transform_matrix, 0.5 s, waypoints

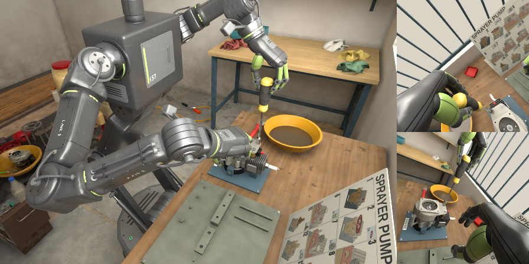R 435 -183 1041, -2 34 -94, 49 82 29, 46, tips 15 16 124, 24 77 126, 6 77 125, -10 40 66, -21 39 59. L 454 11 1149, 0 1 -100, -100 4 0, 22, tips 17 -28 124, 21 -63 125, 4 -66 125, -12 -58 122, -28 -60 109. Base. Camera 604 -639 1476, -40 70 -60, 87 48 -2
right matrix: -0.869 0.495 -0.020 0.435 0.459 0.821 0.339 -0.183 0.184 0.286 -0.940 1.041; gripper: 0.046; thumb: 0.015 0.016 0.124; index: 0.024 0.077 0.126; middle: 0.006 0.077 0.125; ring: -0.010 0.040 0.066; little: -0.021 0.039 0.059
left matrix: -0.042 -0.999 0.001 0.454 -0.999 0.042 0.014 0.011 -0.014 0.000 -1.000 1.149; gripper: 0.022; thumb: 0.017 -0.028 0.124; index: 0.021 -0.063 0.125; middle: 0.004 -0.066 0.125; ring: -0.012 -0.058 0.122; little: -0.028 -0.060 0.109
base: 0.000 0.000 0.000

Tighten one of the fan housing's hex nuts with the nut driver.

right matrix: -0.869 0.495 -0.020 0.435 0.459 0.821 0.339 -0.183 0.184 0.285 -0.941 1.041; gripper: 0.048; ring: -0.010 0.040 0.065
left matrix: -0.845 -0.535 0.002 0.452 -0.535 0.845 -0.003 0.013 0.000 -0.004 -1.000 1.148; gripper: 0.007; thumb: 0.020 -0.066 0.106; index: 0.020 -0.039 0.115; middle: 0.004 -0.051 0.120
